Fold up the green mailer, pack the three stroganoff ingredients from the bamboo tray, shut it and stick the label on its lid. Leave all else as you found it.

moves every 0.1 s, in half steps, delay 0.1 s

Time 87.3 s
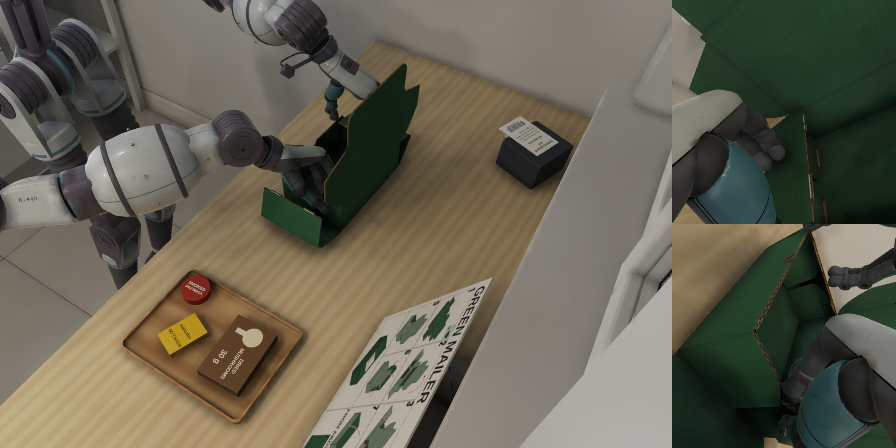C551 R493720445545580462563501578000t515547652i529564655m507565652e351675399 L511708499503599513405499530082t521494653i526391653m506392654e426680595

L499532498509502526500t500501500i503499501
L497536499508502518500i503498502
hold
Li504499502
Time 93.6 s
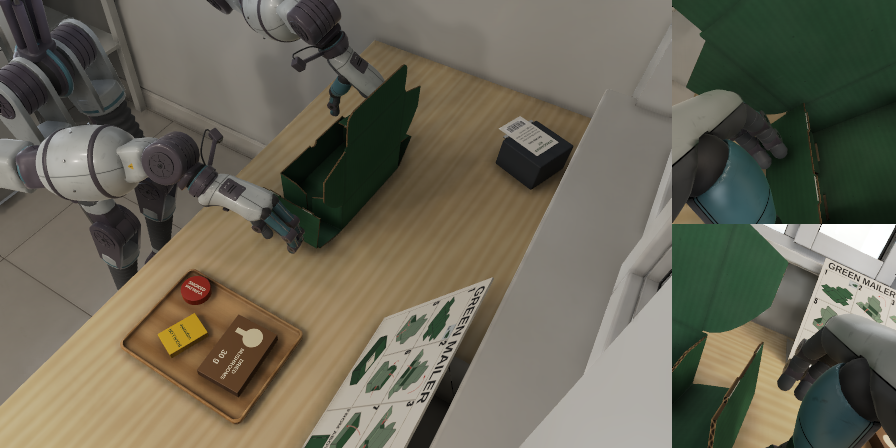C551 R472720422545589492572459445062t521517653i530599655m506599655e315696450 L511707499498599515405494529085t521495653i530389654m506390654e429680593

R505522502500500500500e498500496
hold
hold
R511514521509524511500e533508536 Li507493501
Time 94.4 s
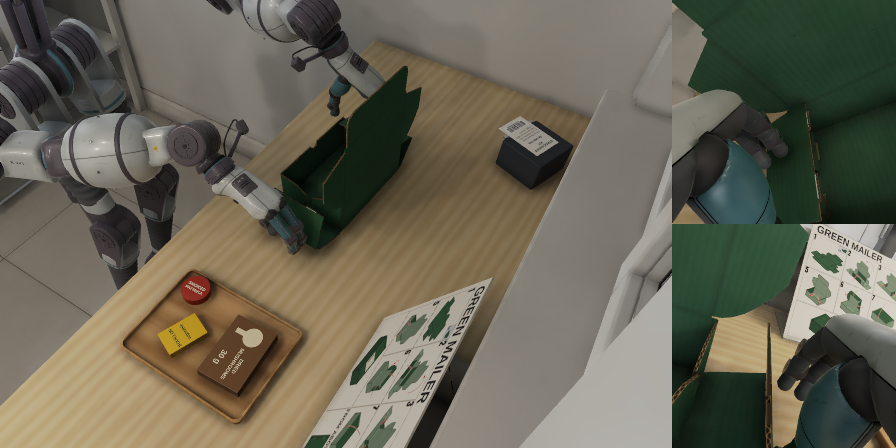C551 R473724428536593490562469428059t515520653i530599655m506599655e323698457 L511707498498599514405494530086t521495653i531387655m506390654e429680593

R507500510489496490500t508496501i500501500e482494464
R510490513489488490500t510495501e482490438 Li505497500
R513484514493482494500t511495501e486488429
R520474515499472498500t511493500i500502500m500502500 Li505498500
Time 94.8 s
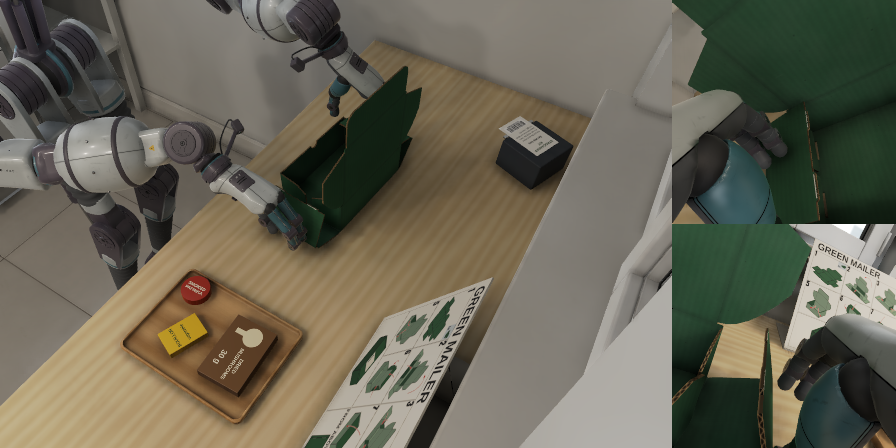C551 R474721429542590487565460436061t517518653i530599654m506599655e319696444 L511707498498599514405494530087t521495653i530386655m506390654e429680593

R526468519503466501500t511493500 Li505499500
R532468523504464505500t510493500 Li505499500
R535470526506468508500 Li505500501
R525484517506482508500t502497500i500501500 Li504500501
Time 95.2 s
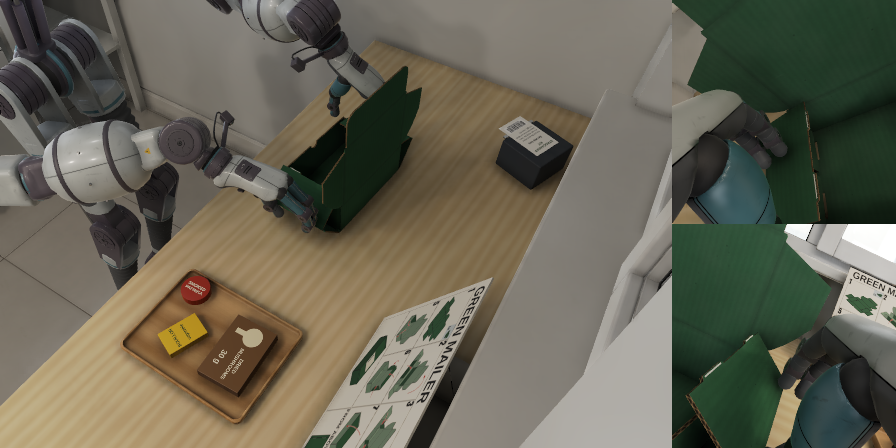C551 R479714434541591499580463453069t528511653i530601654m506601655e323691426 L511707498498599514405494530087t521495653i530387654m506390654e429680593

Rt500499500 Li504501501
R502504499501498502500t498501500
Rt497502500
Rt497502500 Li504501501
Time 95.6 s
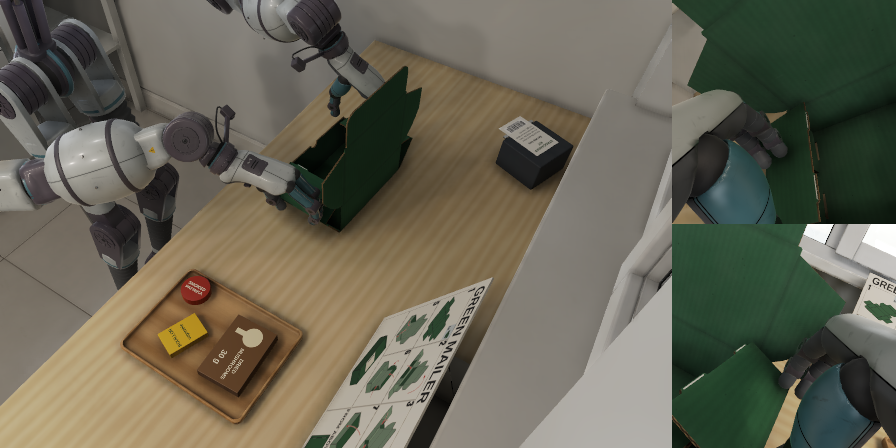C551 R479713435539592501582465455070t525511653i530602654m506601655e324690423 L511707498498599514405494530086t521495653i530387654m506390654e429680593

Rt497503501 Li504502501
hold
R506502499t498503501 Li504502501
Rt499501500
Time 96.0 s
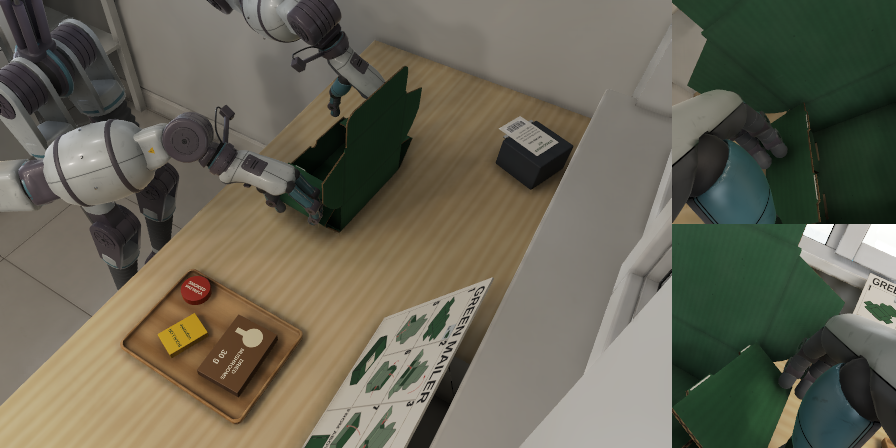C551 R479713435539592501582465455068t522513654i530602654m506601655e325690423 L511707498498599514405494530086t521495653i530388655m506390654e429680593

Rt500506499i500496500m500498499 Li504503501
R504504498t501512499i500492500m500496499
Rt501516498i500489499m500495499
Rt501510499i500494500m500498500 Li504504501
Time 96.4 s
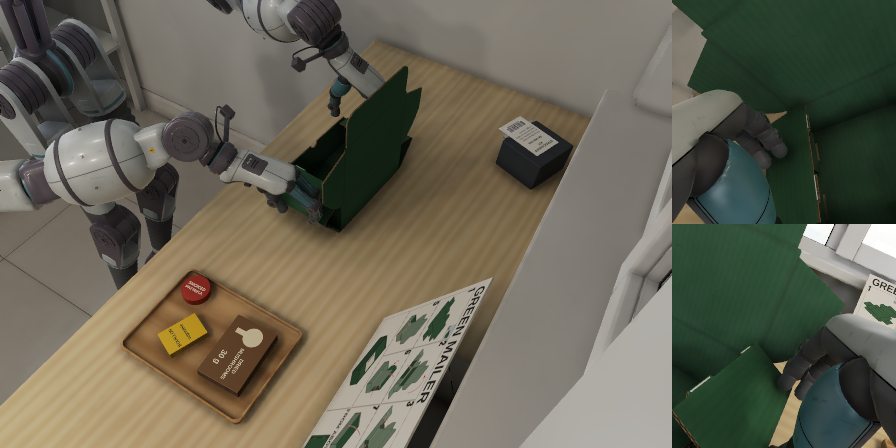C551 R479713435539592501582465455054t521522653i530596654m506598654e325690423 L511707498498599514405494530086t521495653i530388655m506390654e429680593

Rt501502500i500499500m500501500
Rt501497500i500502500
R506504499t501495500i500504500m500503500
R518498516486494508500t501494500i500504500 Li504505501
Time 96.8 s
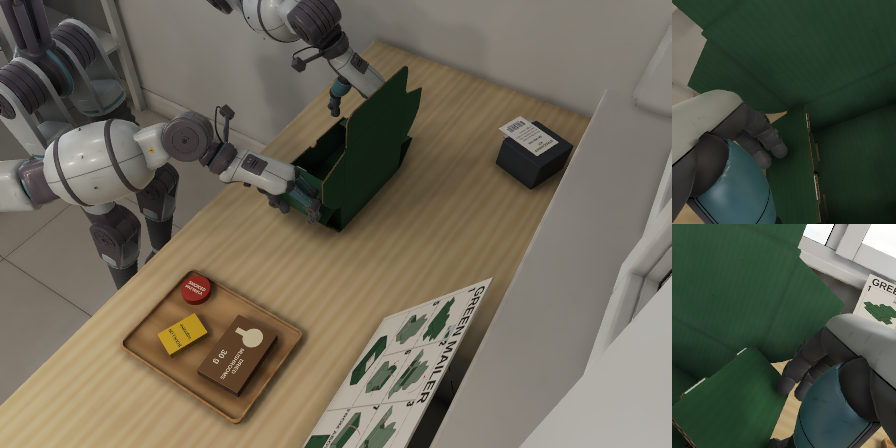C551 R479713435539592501582465455054t520523652i530596654m506599654e325690423 L511707498498599514405494530086t521495653i530388655m506390654e429680593

R531490536469484514500t501494501i500504501
R543488553460468513500m500501501e567486464
R545494557461456511500t501497500i500502500e565474443 Li503505501
R539502555465442511500e562456416 Li503505501
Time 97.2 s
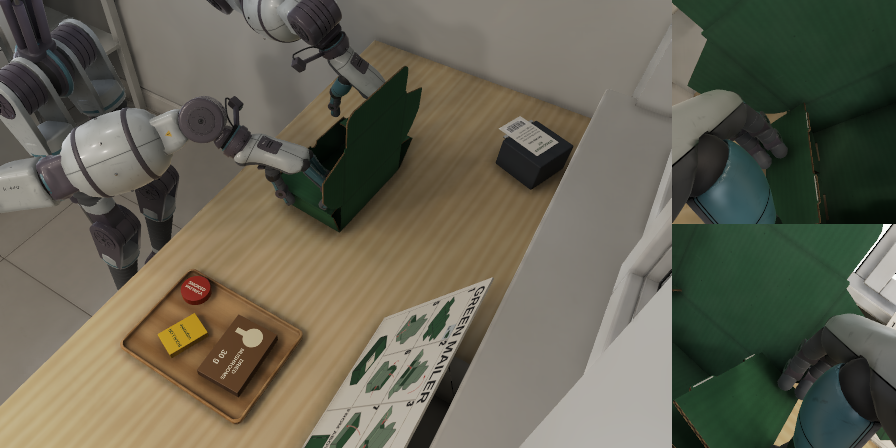C551 R486710444534593484591464482063t520517653i530600655m506601655e337687417 L511707498498599514405494530086t521495653i530388655m506390654e429680593

R536506552469430514500t502499500e567436394
R537514530467424514500e573414378 Li503506501
R541522504464424512500i500499500m500499500e578400379
R536526487459434507500t502502500i500496500m500496500
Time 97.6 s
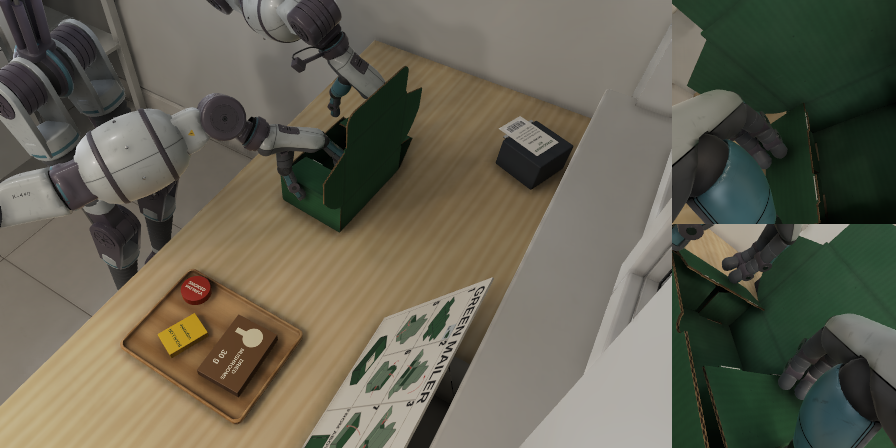C551 R493712450536590477589475538068t521513653i529600654m506600655e352672395 L511707498498599514405494530086t521495653i530388655m506390654e429680593

R524530485460448502500t501507500i500497500m500498499
R513532490462458499500t501513499i500493499m500497499 Li504506501
R509530490466464497500t501508500i500497500m500499500
R508526488469472498500t500507500i500495500m500497500
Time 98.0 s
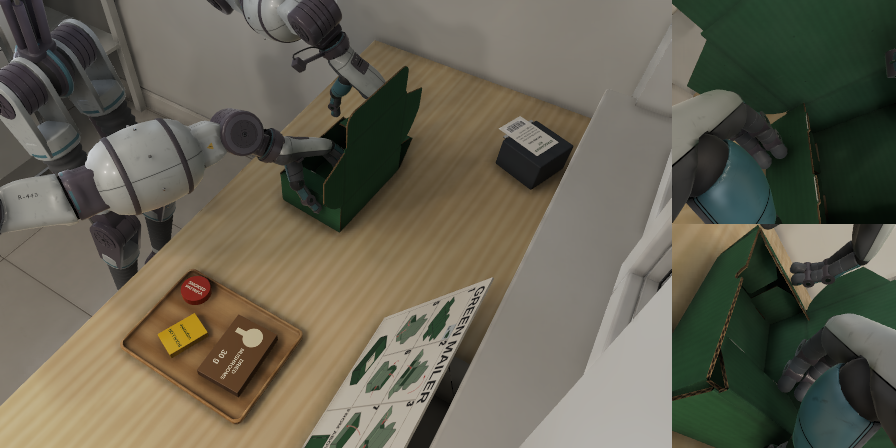C551 R496718447546582465571490570055t522521653i529595654m506597654e359661385 L511707498498599514405494530086t521495653i530388654m506390654e429680593

R509524490471478499500t500506500i500495500m500496500
R508522492476484500500t500506499i500494499m500495499
R503520492481488497500t500508499i500494499m500495499
R499518494486490497500t500509499i500494500m500495500
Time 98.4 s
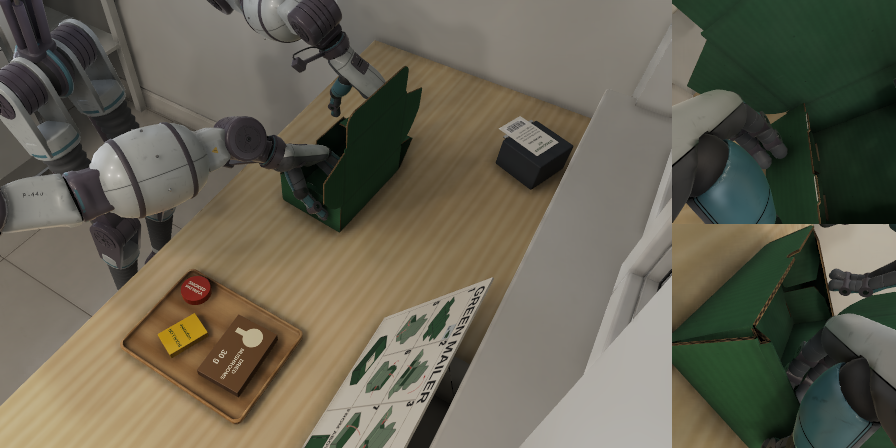C551 R497721445552573457561503579044t522526652i529589654m506592653e362658384 L512707498498599514405494530086t521495653i530389654m506390654e429680593

R499516494488494499500t500509499i500495500m500496500 Li504507501
R499514494494496501500t501509499i500494499m500496500
R500512496495498504500t501509499i500492499m500495500
R502510495495500504500t501509499i500492499m500495500
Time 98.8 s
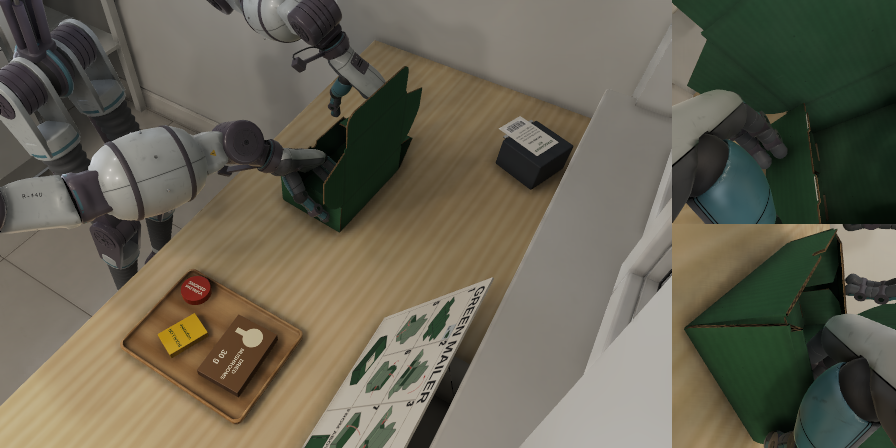C551 R496723444554571454558508581033t521533652i529585654m506587653e362658383 L512707498498599514405494530086t521495653i530389654m506390654e429680593

R502508495493500505500t501509499i500491499m500496500
R497506488505500498500t501510498i500491498m500496499
R493500484520500487500t502510498i500490498
R492498482529500481500t502512497i500487497m500496499
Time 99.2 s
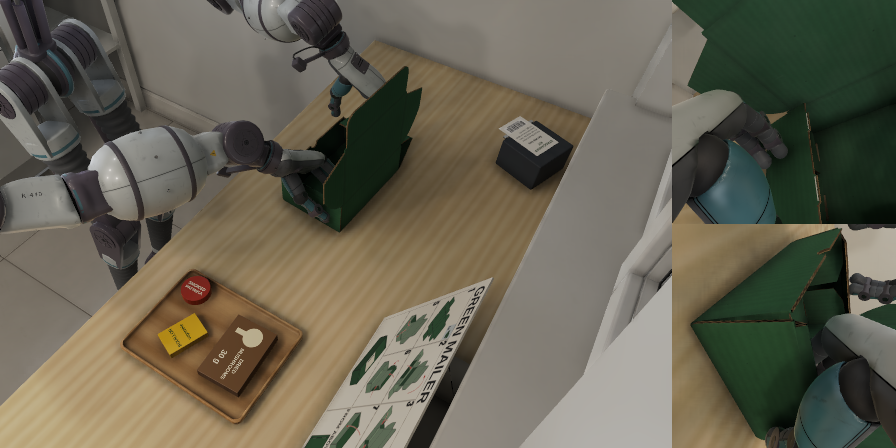C551 R495723443556571457559502581025t521538652i529584654m506581653e359658382 L512707498498599514405494530085t521495653i530389654m506390654e429680593

R494498485530500478500t502509498i500486497 Li503507501
R498500490523500483500i500486497m500497500
R499500492513500490500t500508498i500486496m500497500
R505502496495500502500i500486496m500496499
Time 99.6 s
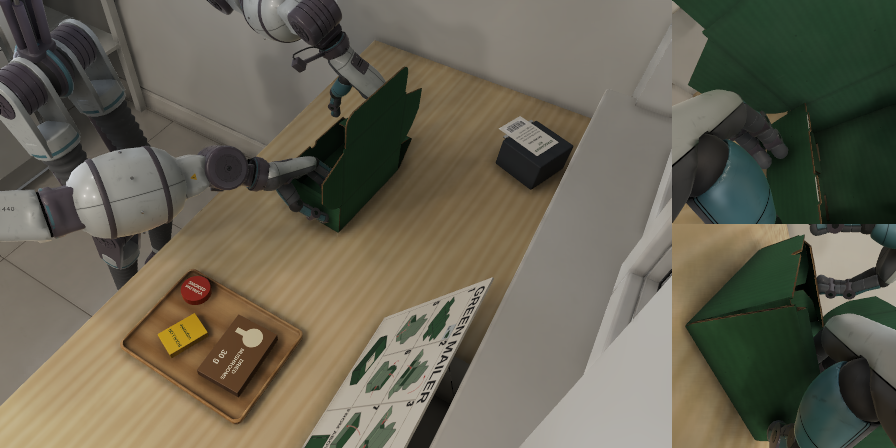C551 R494722442564570469558483580019t522541651i530582654m506579653e350661383 L512707498498599514405494530085t521495653i530389654m506390654e429680593

R507506501475500518500m500496499
R508510503462500519500t501508498i499486496m500496499
R507520501458500508500e539502514
R504526498466500497500i500489497 Li502507502
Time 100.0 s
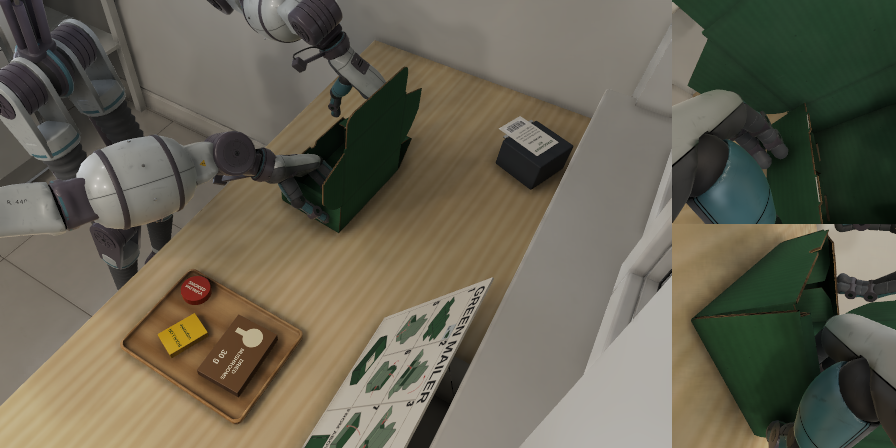C551 R495723442559566453558506581015t522541651i529577653m506575652e358659383 L512707498498599514405494530085t521495653i531390654m506390654e429680592

R503530497478500494500t500510498i500491498 Li502506502
R503528497488500497500
R505520496
Rt503511497i500492498m500498500
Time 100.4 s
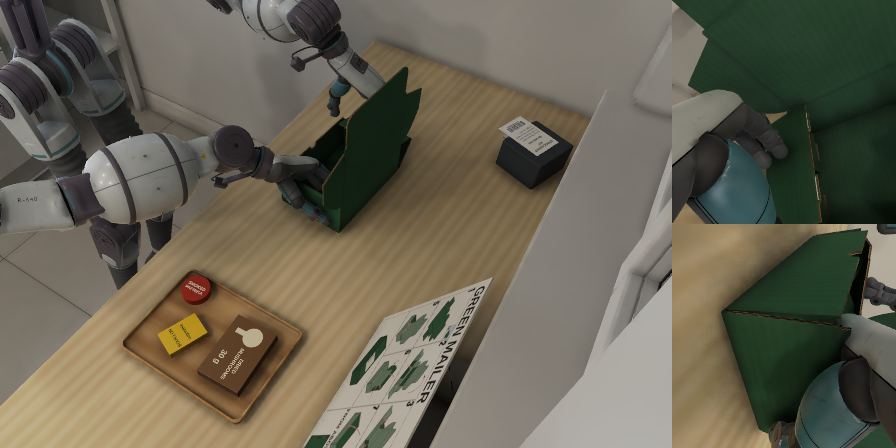C551 R495725442561559447558512580013t520541652i529575653m506575652e358662386 L511707498498599514405494531086t521495653i530389655m506390654e429680593

Li502508500
hold
hold
R500518491503498492500t504512497
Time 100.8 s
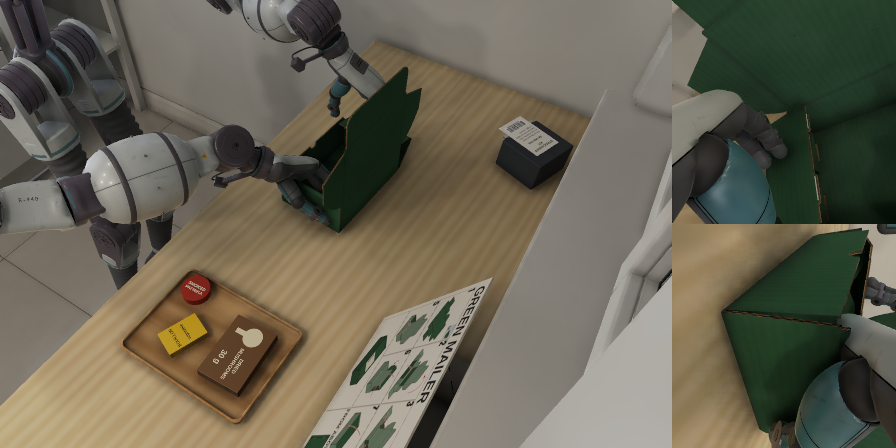C551 R495725442561559447558512580011t520542652i529574653m506573652e358662386 L511707498498599514405494531086t521495653i530389654m506390654e429680593

R499524487506498484500
R496532486506500478500
R496540486502498475500t503511497i500494499m500500501
R496546486497494477500
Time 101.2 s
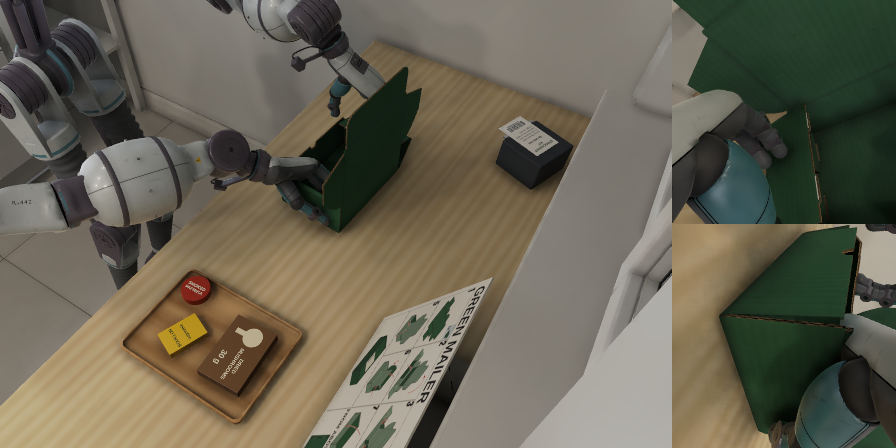C551 R495725442563559449561503579011t519542652i529573653m506573652e352666389 L511707498498599514405494531086t521495653i530388654m506390654e429680593

R496548486491492480500
R495554489496492482500i500494498m500499500 Li502510501
hold
Li501511501
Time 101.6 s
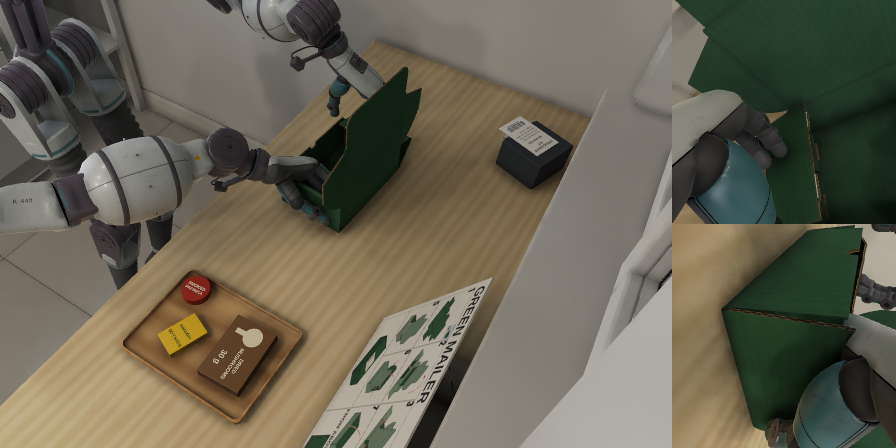C551 R495724442565554446560507580010t525542652i529572653m506572653e354665387 L511707498499599513405494531086t521495653i530387654m506390654e428680593

Rt498511497 L496538502i501512501
hold
hold
R494536487515496494500i500496499 Li502512502
R494516487520496500500 Li502513502
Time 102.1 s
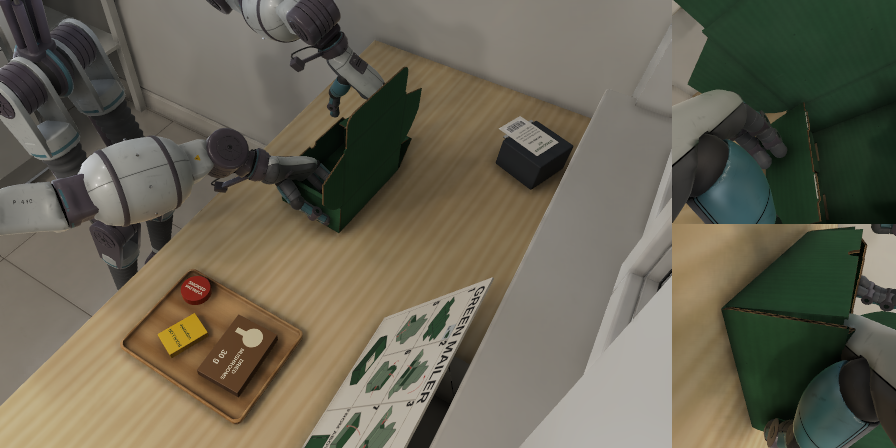C551 R495724442565554447560507580010t524542652i529572653m506572653e355664386 L511707498499599514405494531086t521495653i530388654m506390654e429680593

R500508489517494495500i500495499m500499500
Rt502507498m500498499
Rm500497499
R503502497t500507498i500493498
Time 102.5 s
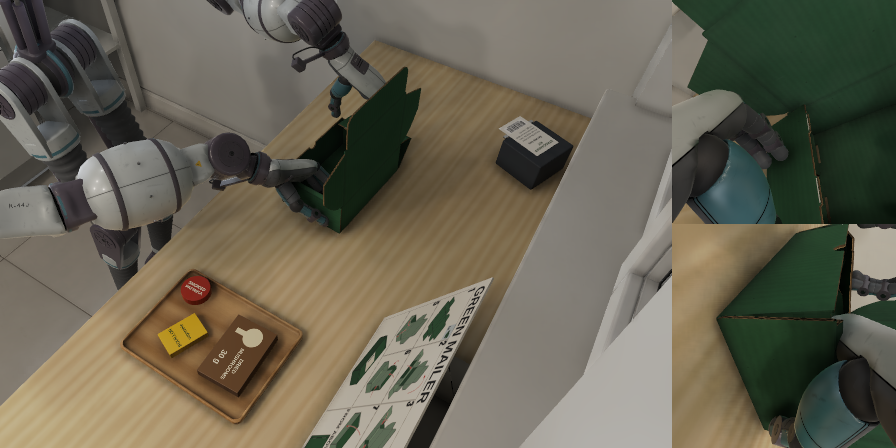C551 R494725441562562452560502580006t523546651i530572654m506573653e353663385 L512707498498599514405494531084t521495653i530392655m506390654e429680593

R502504499501500502500i500494498 Li502508500
Rt498509497
Rt498508498i500494498 Li502507500
R500508500
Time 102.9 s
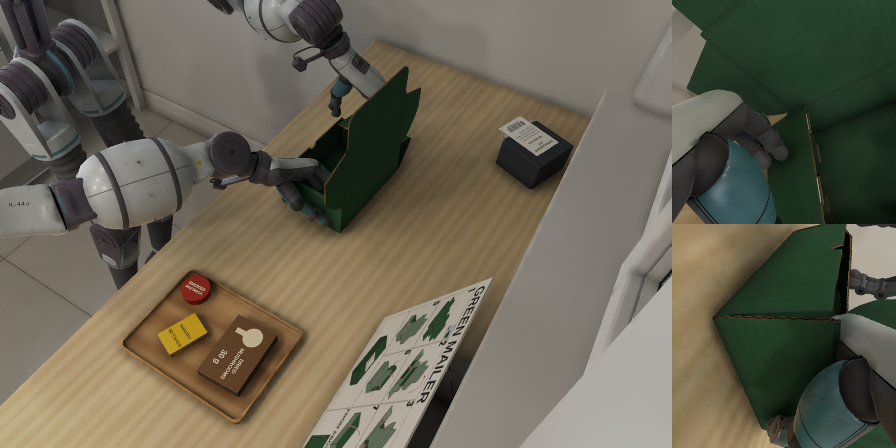C551 R494724440561563452561502579005t523546651i530571653m505572653e354663385 L512707498498599514405493531084t521495653i530392655m506390654e429680592

Li502506500
Rt498509497m501497499 Li502506500
Li502506501
Rt498508498
Rt499503499i500498499m500499500 Li502505501
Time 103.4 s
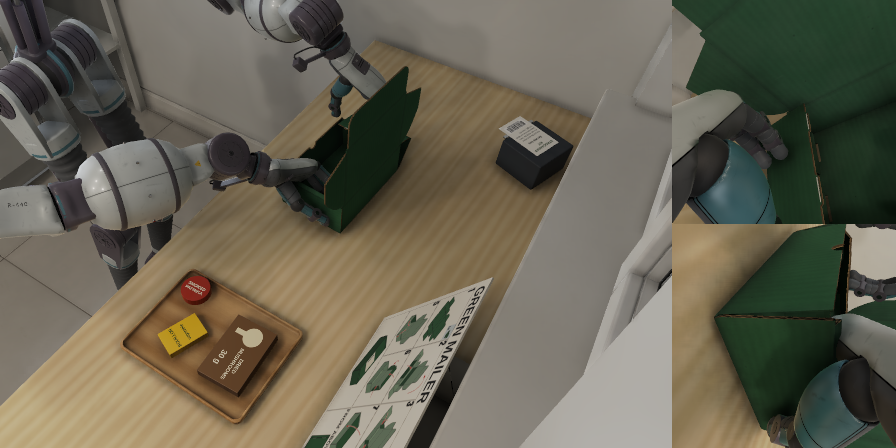C551 R494724440562562452560502580005t523546652i530571654m506572653e353663385 L512707498497599515405493531085t521495653i530391654m506390654e429680592

Rt500499500i500501500m499500500
Rm499501500
Rt500499500 Li502505501
Ri500500499m500501500
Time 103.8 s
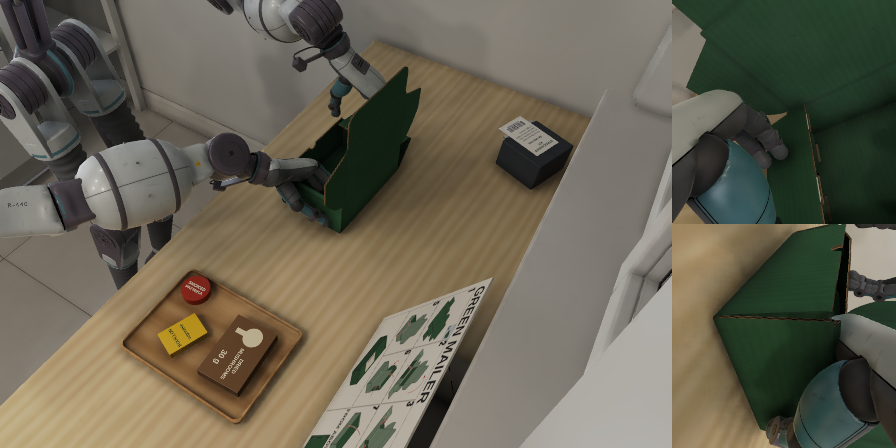C551 R494724441562562452560501580010t524544652i530574654m505574653e353663385 L512707498498599514405493531085t521495653i530391654m506390654e429680592

Rt500498500i500501500m500503500 Li502504501
Rt500497500i500502500m500504500
hold
Rt500499500m500501500
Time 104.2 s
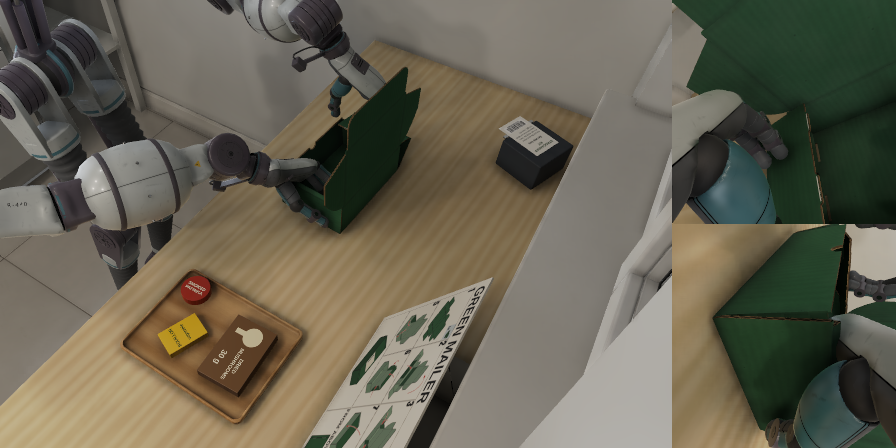C551 R494724441562562452560501580016t523541652i530577654m505577654e353663385 L511707498498599514405493531085t521495653i530390654m506390654e429680592

Ri500500499 Li501504501
Ri500499499m500499500 Li501503501
hold
hold
R498502496511494510500
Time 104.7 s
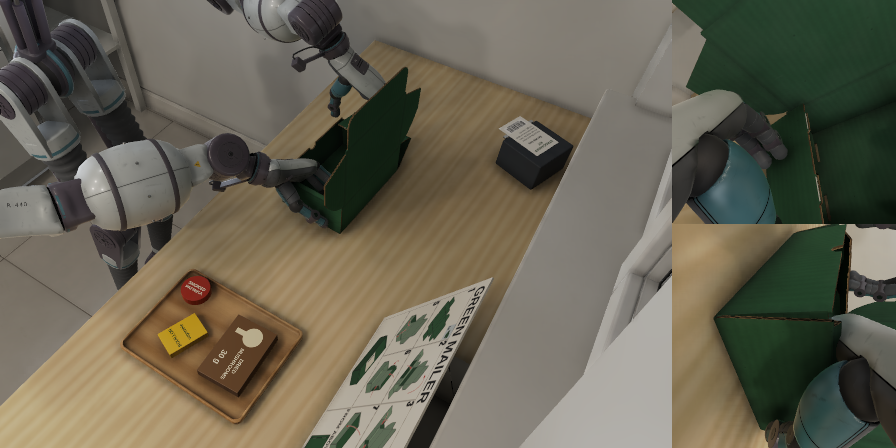C551 R494724441562562452560501580016t523541652i530577654m505577654e353663385 L511707498498599514405493531085t521495653i529390654m506390654e429680593

R497496493523492527500i500497500
R500492489528494540500 Li503503502
R498500496529498551500m500499499
R498506501527500556500i499495499 Li503503501
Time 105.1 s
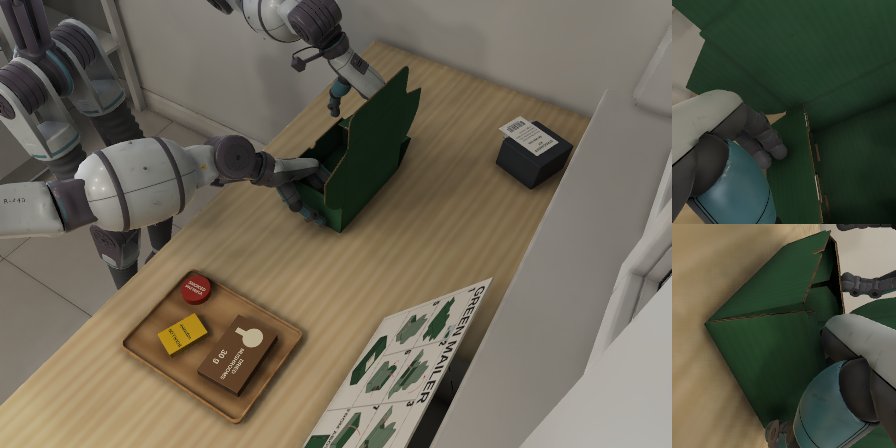C551 R493724441550579465557501582017t523541652i530578654m505577654e365646375 L511707498498599514405493531085t521495653i529390655m506390654e429680593

R499508503526502559500i499495498
R501512502523504558500
R503510501516504541500i500495498
R502506499509502520500 Li503502500
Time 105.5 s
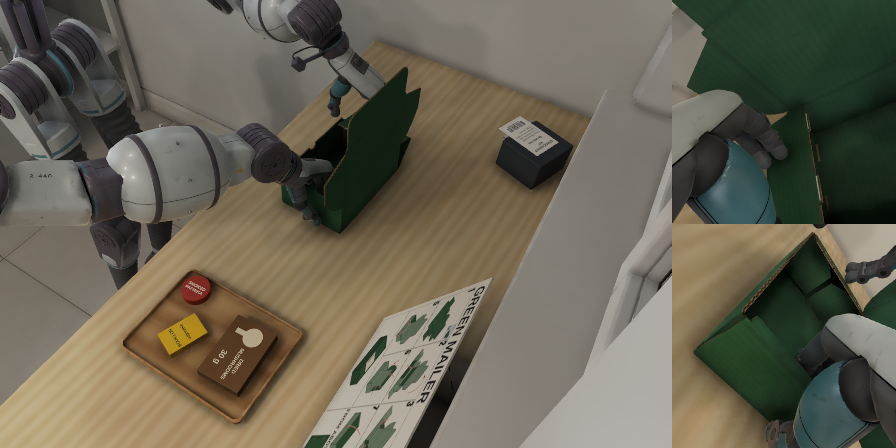C551 R491726442516596478556509582015t523541652i529577654m505577653e380634374 L511707498498599514405494531085t521495653i530390655m506390654e429680593

Ri501496499m501499500
Ri501496499
Rt498498501i501501501m500502502 Li503502501
Rt498501501i500503501
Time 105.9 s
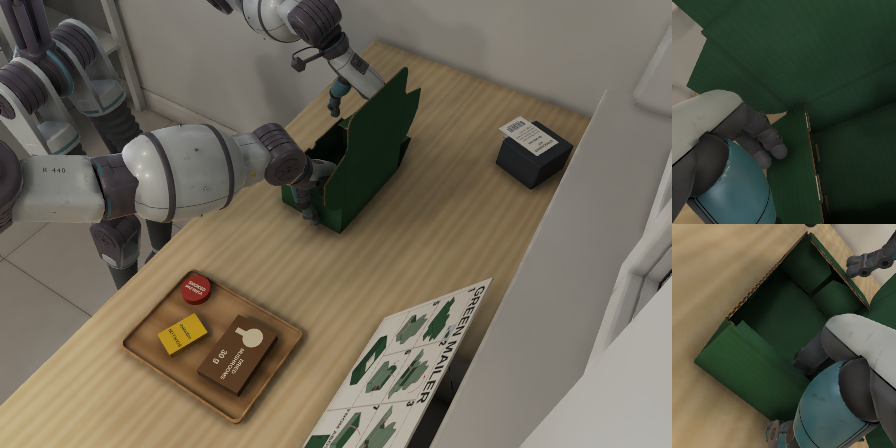C551 R490726442512597480556510582015t523541652i530576654m506577653e381634374 L511707498498599514405494531085t521495653i530389654m506390654e429680593

Rt498502501i500503501m500502501
Rt499504500
Rt500505500
Rt500505500
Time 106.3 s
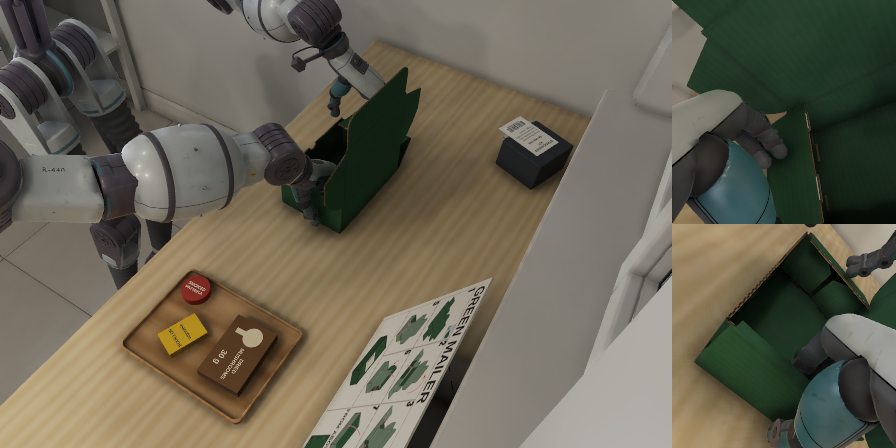C551 R490726442511597480556510582017t521543653i530580655m506579655e381634374 L511707498498599514405494531085t521495653i530389654m506390654e429680593

Rt500504500
Rt500504500
Rt500504500
Rt500504500
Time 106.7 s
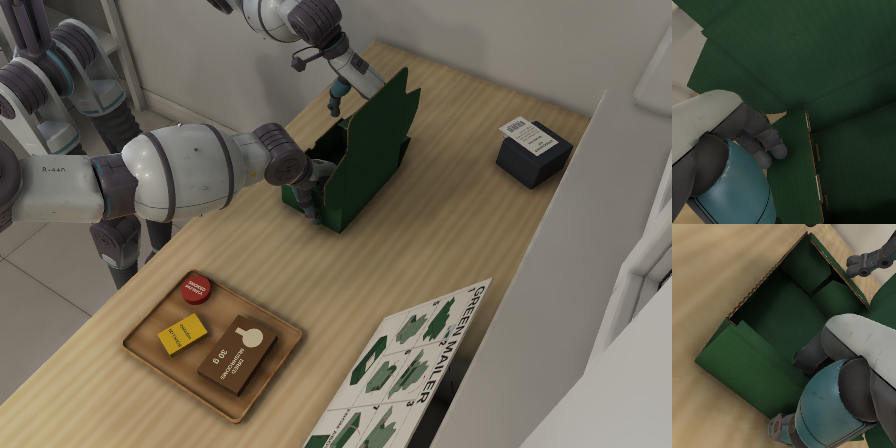C551 R490726442511597480556510582012t522548653i530580655m506579655e381634374 L511707498498599514405494531085t521495653i530390654m506390654e429680593

Rt501507497i500493498m500496499 Li502502502
Rt502518492i499486495m500493497
Rt503527487i499480493m500489496
hold
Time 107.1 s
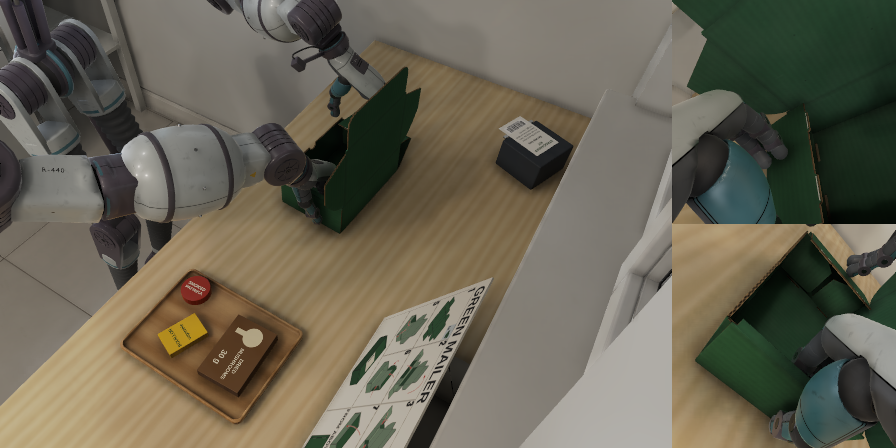C551 R490726442511597480556510582005t522552652i530576654m506577654e381634374 L511707498498599514405494531085t521495653i529390655m506390654e429680593

Li503501500
hold
hold
R501504497520500487500
R497502493543498473500
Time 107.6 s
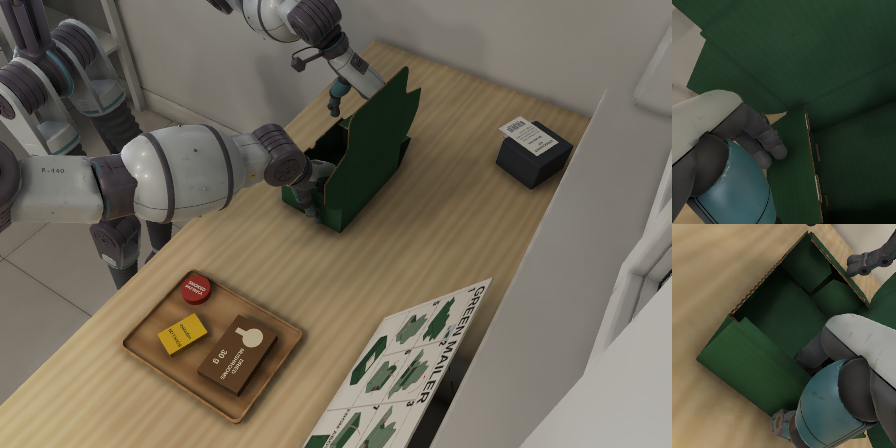C551 R490726442514598485556505582004t521551652i530575653m506575653e378634373 L511707498498599514405494531085t521495653i529390655m506390654e429680593

R495504489549500468500e407554488 Li504501500
R498504490544502470500e408576510
R499506492538502472500
R501500493526500480500
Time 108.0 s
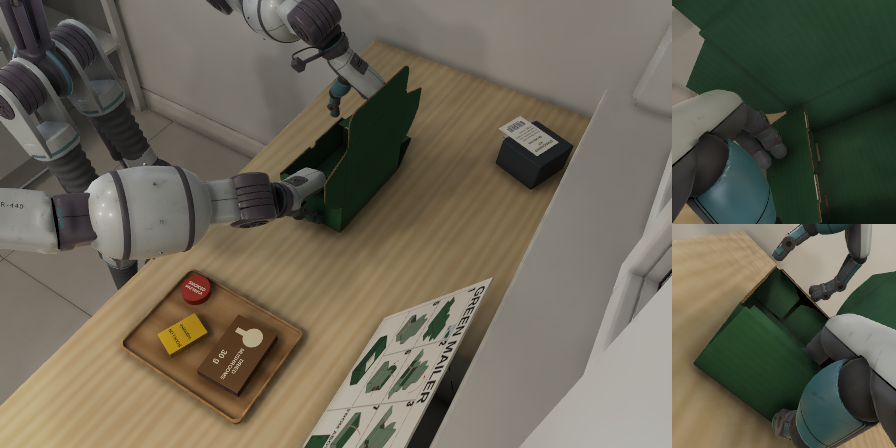C551 R489727442534593514554469578004t520552651i530576654m505577655e361647373 L511707498498599514405494531085t521495653i530389654m506390654e429681593

R503498492516500486500
hold
R499496498510498493500 Li502501501
Li502500502
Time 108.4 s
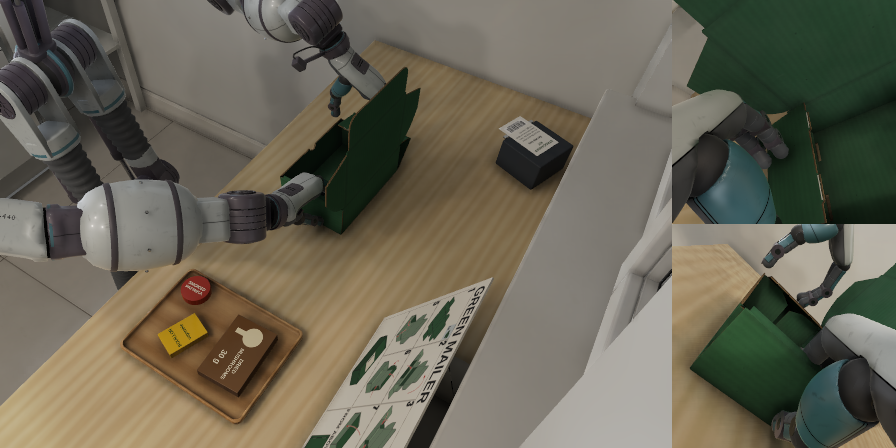C551 R490727441537591517554464576005t520551651i530575653m505577655e358649374 L511707498498599514405493531085t521495653i531390654m506390654e429680593

hold
R500494500507496495500t506525490i500486496m501490495 Li501500501
R502494504495496504500e508496499 Li501499501
R504494509480496515500e535472489
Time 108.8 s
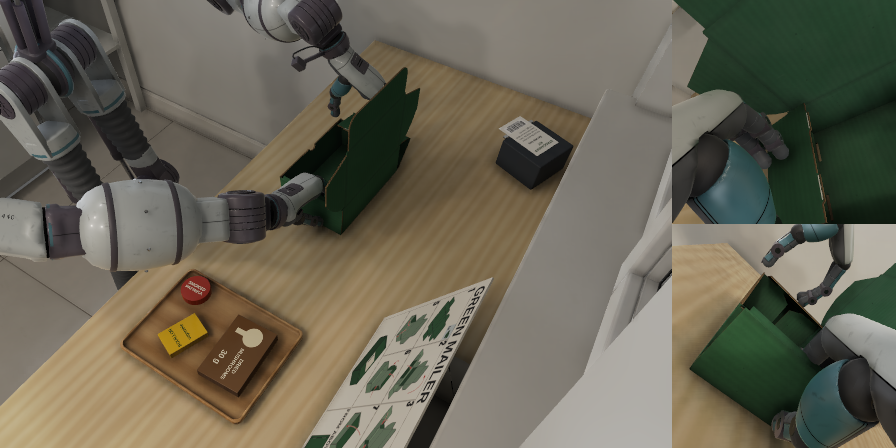C551 R490727441535593514555468577004t520552652i530575653m506577655e360648374 L511707498498599514405493531085t521495653i530390655m506390654e429680593

R506496513472496521500
R507504516462498528500 Li502499500
R509506516455498533500
R512504512458500529500 Li503500500
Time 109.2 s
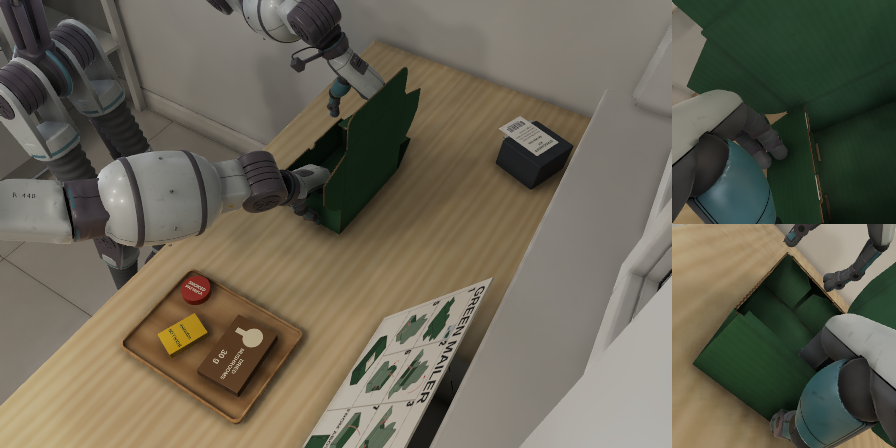C551 R490726441517598489556500583004t522551652i530574653m506575653e374639373 L511707498498599514405493531085t521495653i529389655m506390654e429680593

R510504509470500522500
R507504506483500512500t504527488m500494497
R505504502
hold
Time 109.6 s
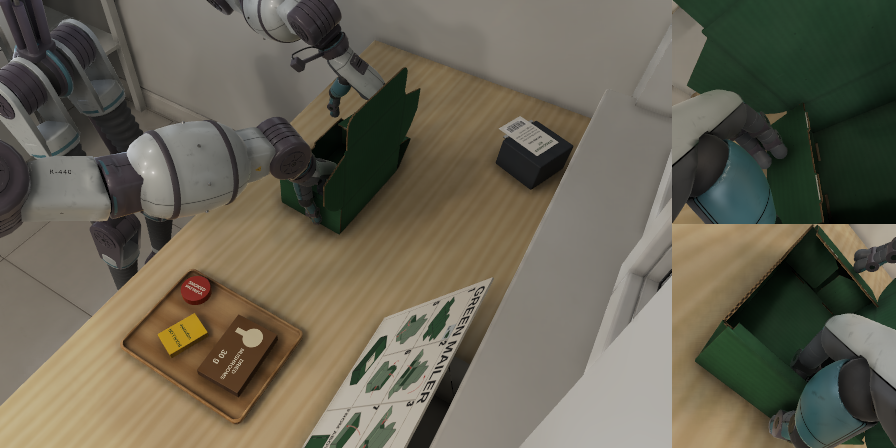C551 R490726442507597475556517581004t522550653i530574653m506574653e382638376 L511707498498599514405494531085t521495653i530389655m506390654e429680593

R504504500498500501500
hold
hold
Rt503523490i499490496m500496498
Rt501509497i500496499m500499499
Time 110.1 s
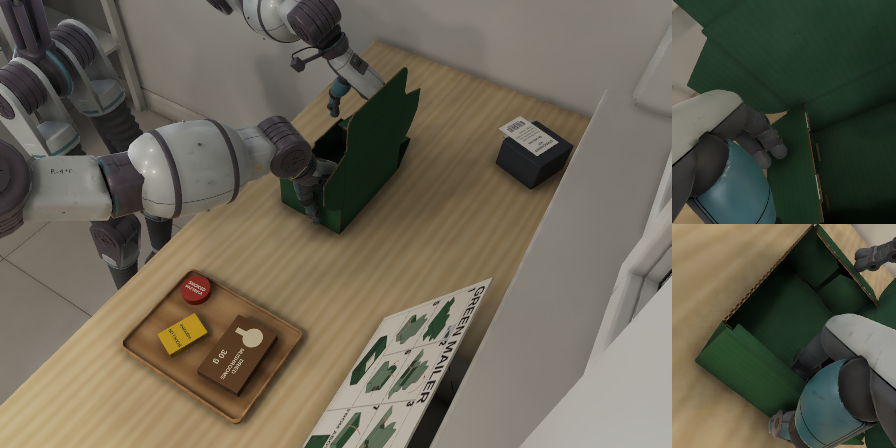C551 R490726442507597475556517581005t522549653i530574653m506574653e382637376 L511707498498599514405494531086t521495653i530389655m506390654e429680593

Rt500499500i501500500m500501500
Ri500501500
Ri500501500m500501500
Rt500500499i500501500m500501500
Rt500499499i500502500m500503500 Li503501500
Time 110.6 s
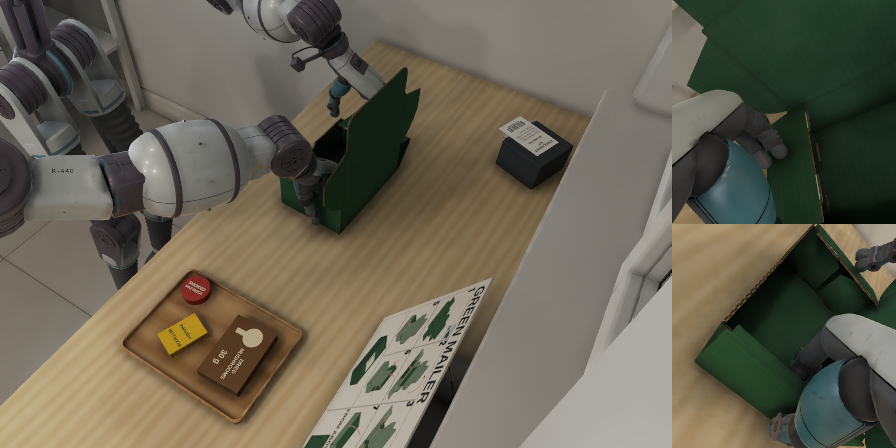C551 R490726442507596474556517581009t522547653i530576653m506575653e382637376 L511707498498599514405494531086t521495653i530389655m506390654e429680593

Rt500497499i500504500m500505500
Rt500497500i500504500m500504500 Li503501501
Ri500503500m500502500
Rm500499500
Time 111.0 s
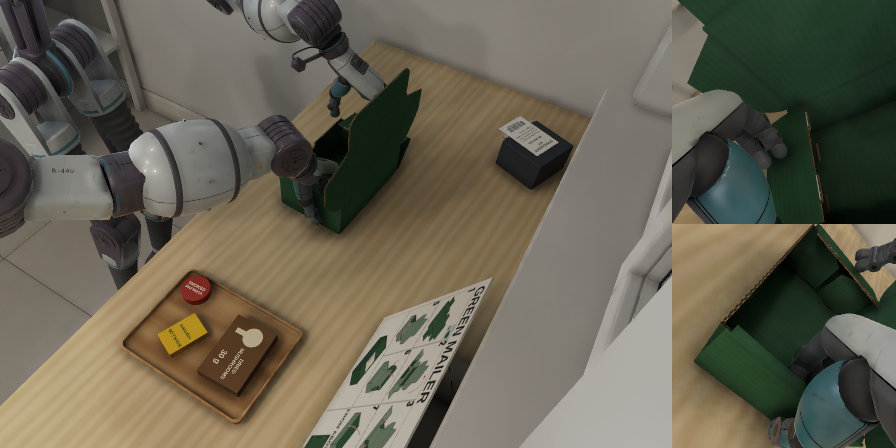C551 R490726442507596474556517581016t522544653i530581653m506580653e382637376 L511707498498599514405493531085t521495653i530389654m506390654e429680593

Rm500498500 Li503501501
hold
Rt500501500i500499500m500498500
hold
Ri500498500m500498500 Li502501501
hold
